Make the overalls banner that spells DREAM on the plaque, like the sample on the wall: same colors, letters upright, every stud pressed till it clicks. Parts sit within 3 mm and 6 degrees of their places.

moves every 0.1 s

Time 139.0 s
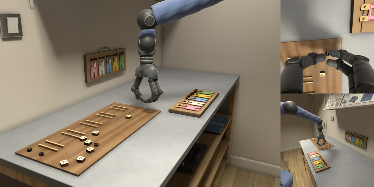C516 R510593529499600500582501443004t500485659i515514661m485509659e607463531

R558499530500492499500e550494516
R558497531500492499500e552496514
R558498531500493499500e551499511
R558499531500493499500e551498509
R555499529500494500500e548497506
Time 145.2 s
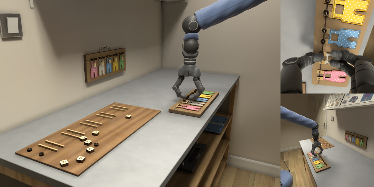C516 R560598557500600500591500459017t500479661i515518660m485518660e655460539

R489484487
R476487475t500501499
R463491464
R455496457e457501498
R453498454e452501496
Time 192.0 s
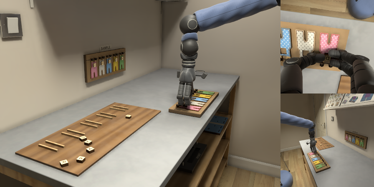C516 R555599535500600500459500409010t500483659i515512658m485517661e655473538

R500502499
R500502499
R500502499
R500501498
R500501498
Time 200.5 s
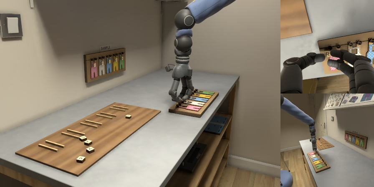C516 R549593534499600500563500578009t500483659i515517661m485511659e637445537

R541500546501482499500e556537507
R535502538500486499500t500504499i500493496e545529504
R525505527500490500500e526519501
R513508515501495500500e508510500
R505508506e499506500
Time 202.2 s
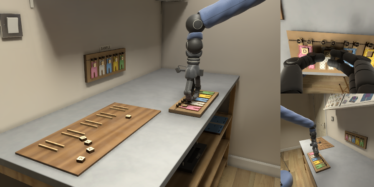C516 R563598550500600500547500588009t500482660i515517660m485511659e658458539

R502503498
R501502499
R500502499
R500502499
R500502498
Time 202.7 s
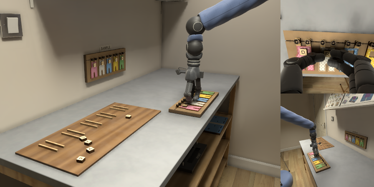C516 R564600550500600500548500587009t500482660i515517660m485511659e657459539

R500501498
hold
hold
Rt500502499i500496499
R501498499t500500501i500499500
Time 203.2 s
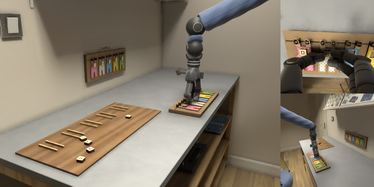C516 R564601550500600500548500587009t500482660i515517660m485511659e657459539

Rt500498500i500502500m500502500
R500496498t500497500i500503500m500503500
R499490497500501500500t500495500i500505500m500505500
R496483495t500496500i500503500m500507501
R483481484500504500500t500498499m500506501
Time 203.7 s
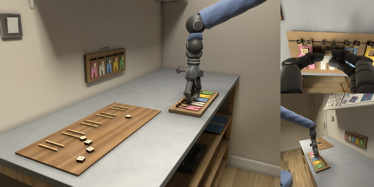C516 R563597550500600500549500587018t500478660i515521661m485516659e658458539

R469484472500508500500t500500499m500505501
R457491462500513500500i500499499e458497499
R452496459500517500500e450501497
R450498457500522500500
R452499456500526500500
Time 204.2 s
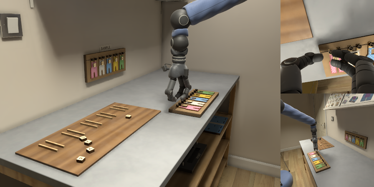C516 R541593531500600500571500570020t500478659i515520660m485520660e637457538

R451498456500527500500
R451497457500527500500e448508490
R450498456500527500500
R450498456501527500500
R450499456501528501500
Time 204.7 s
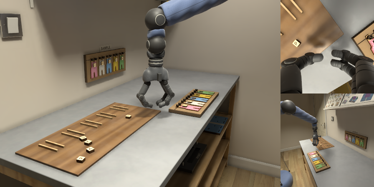C516 R516593510500600500595500532020t500478659i515520660m485520660e609462532

R451499456500527501500
R450498456500527501500e448512477
R450498456500527500500e446511473
R450498457500527500500e449513471
R451498456501527501500e453515470
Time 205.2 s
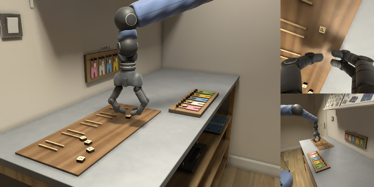C516 R486593485501600500597499476020t500478659i515520660m485520660e581468519

R452499456501527501500e450511466
R451498456501527501500e448496461
R451498457500526501500e446488457
R454499460500523501500e453496458
R462502466501518501500
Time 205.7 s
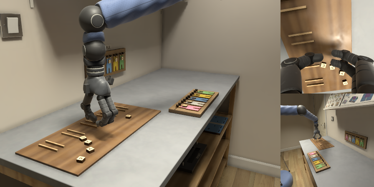C516 R460593462501600500574499433020t500478659i515520660m485520660e554467498

R471506473501513501500
R484511484500508501500
R494512493500504501500
R499507498
hold
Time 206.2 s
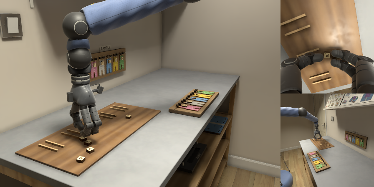C516 R451598455500600500564500423020t500478659i515520660m485521660e547473489

hold
hold
R500499499
hold
R501499500
R501499500
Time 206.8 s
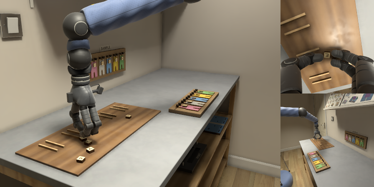C516 R451599455500600500564500423020t500478659i515520660m485521660e547473489

hold
hold
R501503499
R501507499500499500500
R501508499
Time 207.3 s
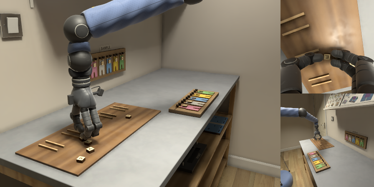C516 R451601455500600500565500424020t500478659i515520660m485521660e547474489

R500505499
R500503499
R501501499t500505500i500496500m500496500
R501500499i500495500m500495500
Rt500505500i500495500m500495500
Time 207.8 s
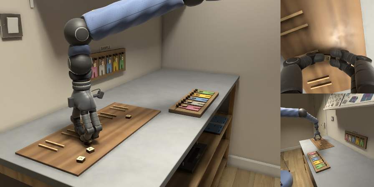C516 R451603455500600500565500424013t500482659i515517660m485517660e547476489

Rt500504500i500496500m500496500
Rt500500499i500500499m500499499
Rt500502497i500499499m500497498
hold
Rt500504498i500498499m500496498
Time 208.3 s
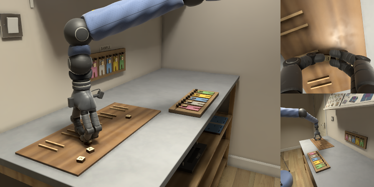C516 R451603455500600500565500424011t500482658i515515659m485517660e547476489

Rm500495498
hold
R501498498i500499500
hold
Rm500494497
hold
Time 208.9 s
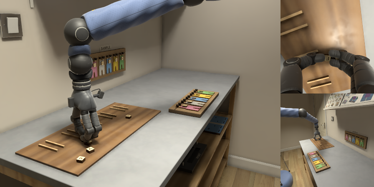C516 R451603455500600500565500424010t500483658i515513658m485518661e547476489

hold
R500492499
R502485500
R510478508500501500500
R522475518500503500500
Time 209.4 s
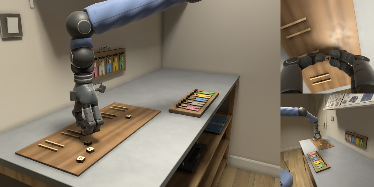C516 R454596458499600500564501423010t500483658i515513658m485517661e549472492

R536482532500506500500e531488534
R546492541500508499500
R550498545500511499500
R551499545499514499500
R551499545499516499500
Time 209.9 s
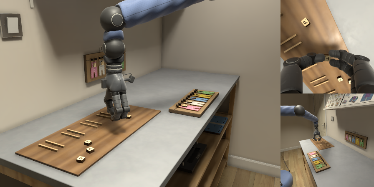C516 R479593481499600500548500412010t500483658i515513658m485517661e572469513

R550499545500516500500e549501532
R550499545500516500500e550499529
R549498544500515499500
R550499545500515499500
R550499545500516500500
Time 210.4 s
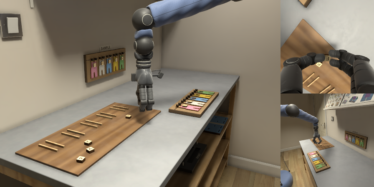C516 R503593503500600500523500403010t500483658i515513658m485517661e602469529

R550498545500516500500e554499519
R550498545500516499500e550498515
R549498544500516499500e549500512
R549498544500516500500e550500510
R550499545500515500500
